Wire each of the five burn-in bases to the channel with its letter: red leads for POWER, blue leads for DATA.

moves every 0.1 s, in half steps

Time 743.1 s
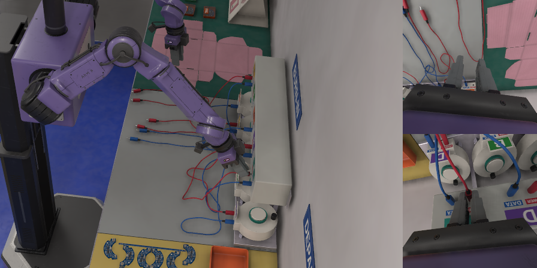C544 R564831550557582496507500600011e470734568 L507835688513599495538500592027e443740737

R535500498500500494500
R537500497498500488500
R535500498
R529500498500502492500
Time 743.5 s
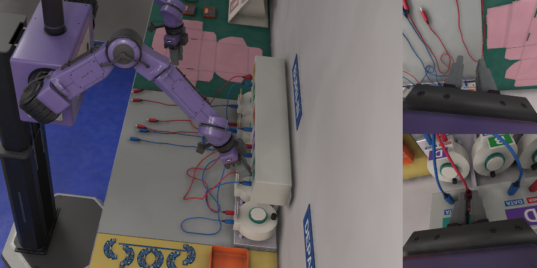C544 R565831550558582496506500600011e471735567 L507835689513599495538500592027e443740737

hold
hold
R529500498
hold
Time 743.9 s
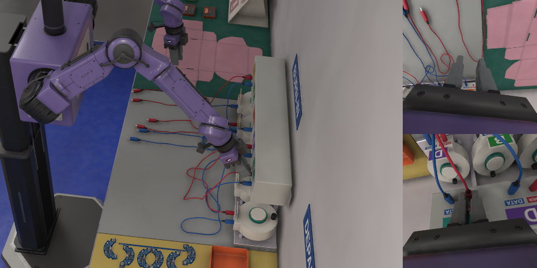C544 R565831550557582496507500600011e471736568 L507835689513599495538500592027e443740737

hold
R516500497499500496500
R506500498499500498500e494494502
R502500499
R502500499500500500510
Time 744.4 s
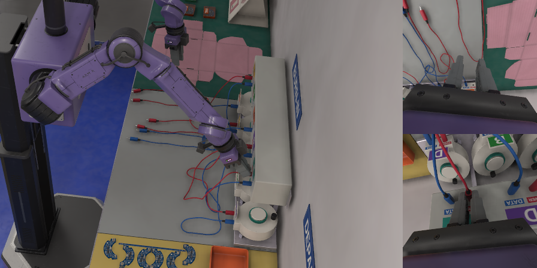C544 R565831550557582496507500600011e470735569 L508836689513599495538500592027e443740737

R504500501500500500509
hold
hold
R498498501
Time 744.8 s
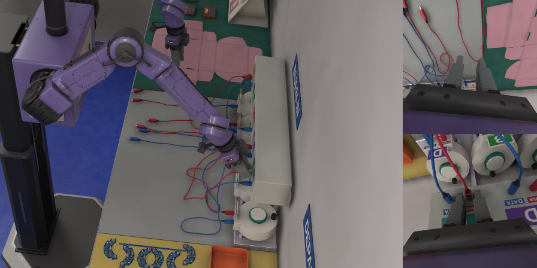C544 R566831550557582496507500600020e470735569 L508836689513599495538500592027e443740737

R492498500
R482498501
R457496502
R428492505500498500500
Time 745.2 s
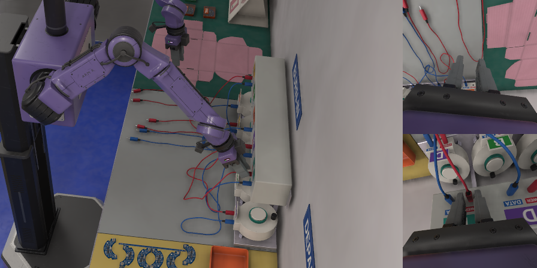C544 R563831550557582496507500600020e469733568 L508836689513599495538500592027e443740737

R391492512500492500500
R364496526501482502500
R350508551501458504500
R353518575499436504500
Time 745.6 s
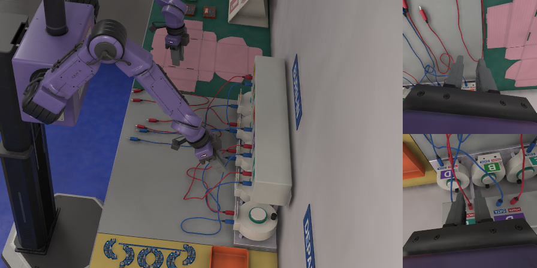C544 R543830554557582501498501600020e458721553 L508836689513599495538500592027e443740737

R371532599500412506500
R387540611498398507500
R401548617498388507500
R405550616496386507504
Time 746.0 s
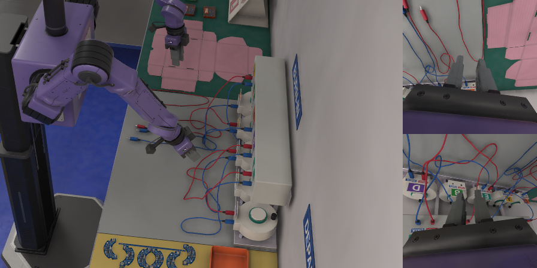C544 R523836571546584528447501585020e453722532 L508836688513599495538500592027e443740737

R407552613496384507500
R405552610495384506505
R405552608495384504500e558540527
R406552605495386504500
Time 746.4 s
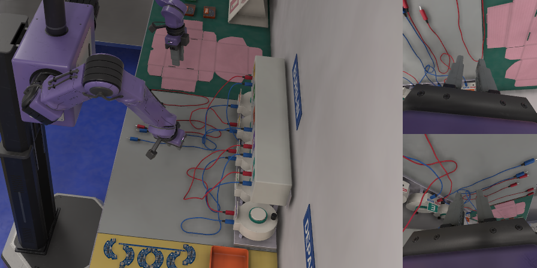C544 R509844587522586546409501541026e461729531 L508836689513599495538500592027e443740737

R406550603492386502500
R407550601492386502500
R408550596494386500500
R409550594495386497500
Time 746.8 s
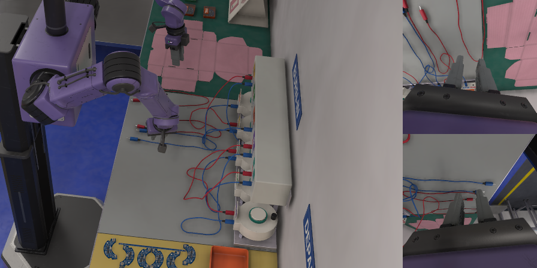C544 R492853607485589544405500468026e471736544 L508836689513599495538500592027e443740737

R410548591495386497500
R414546590494388495500e529548625
R423542579496390495500e516546623
R438538564498396494500e507546608
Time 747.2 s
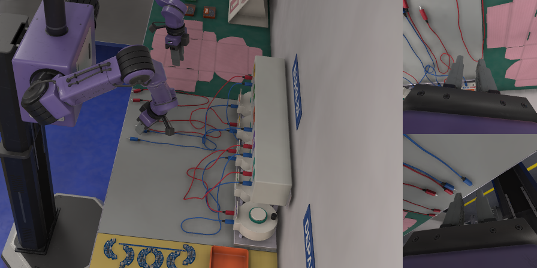C544 R477861622464590523446500416026e477744564 L508836689513599495538500592027e443740737

R456536542499414496500e510550574
R474536524499434496500e516552539
R488532510499460498500e518546511
R496526501501478498500e515536500
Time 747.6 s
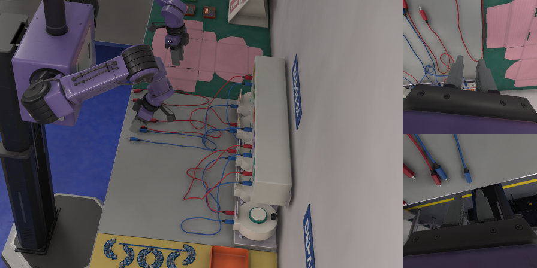C544 R471867628459591505487500401026e479752574 L508836689513599495538500592027e443740737

R499516498e508520498
Re503508497
hold
hold
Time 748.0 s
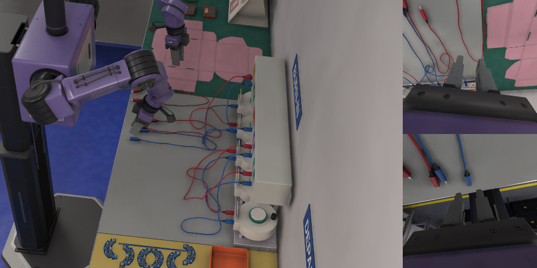C544 R471869628460591504490500400026e480755573 L508836689513599495538500592027e443740737

hold
R502502499501500502500
R502504499500500506497
R504514499500500515500
R506524498502500522500
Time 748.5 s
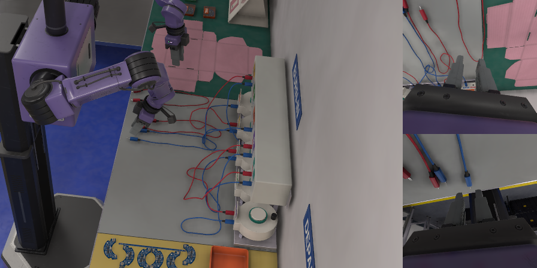C544 R471870628457590504490500400023e481757573 L508836689513599495538500592027e443740737

R506536498504502526500
R506542498503502524500
R504542499501500518500
R502538499
